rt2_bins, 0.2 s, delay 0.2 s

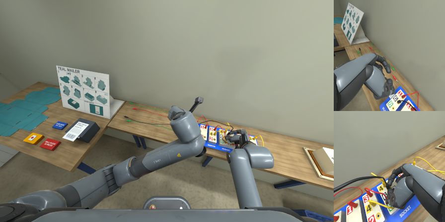R 441 -338 78, 59 39 -70, 42 -90 -15, 0, tips 15 36 108, 25 56 110, 6 45 63, -14 43 56. L 484 -89 206, 46 -56 -69, -64 -75 18, 7, tips 17 -30 107, 25 -63 109, 6 -43 75, -13 -41 67. Base. Head 0 48. Camera 129 -1 622, 67 0 -74, 0 -100 0

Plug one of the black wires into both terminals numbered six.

0 128 128 128 128 128 127 255 128 128 128 128 128 128 128 128 128 128 128 128 128 128 128 128 128 128 238 128 128 128 128 128 128 128 128 128 128 128 128 128 128 128 128 128
